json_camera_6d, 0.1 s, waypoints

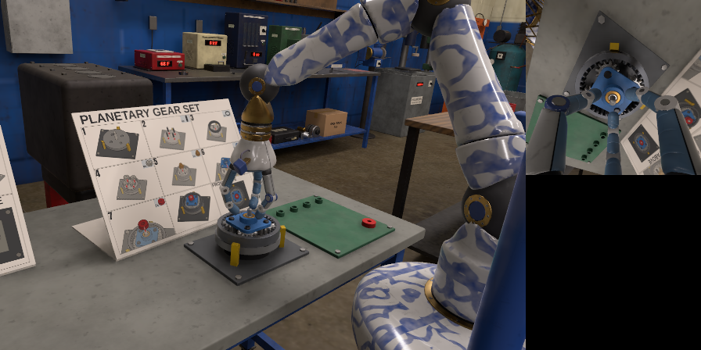R -27 67 868, -9 94 33, -71 -29 64, 39, tips 0 -28 147, 25 14 147, -23 13 147. Base. Camera 444, 7 -94 -33
{"arm": {"position": [-0.027, 0.067, 0.868], "rotation": [-0.702, 0.177, -0.690, -0.707, -0.292, 0.645], "gripper": 0.039, "thumb": [0.000, -0.028, 0.147], "index": [0.025, 0.014, 0.147], "middle": [-0.023, 0.013, 0.147]}, "base": [0.000, 0.000, 0.000]}

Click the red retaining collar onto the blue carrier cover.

{"arm": {"position": [-0.026, 0.048, 0.861], "rotation": [-0.703, 0.177, -0.689, -0.706, -0.290, 0.646], "gripper": 0.043, "thumb": [0.000, -0.029, 0.147], "index": [0.025, 0.014, 0.147], "middle": [-0.025, 0.015, 0.147]}, "base": [0.000, 0.001, 0.000]}
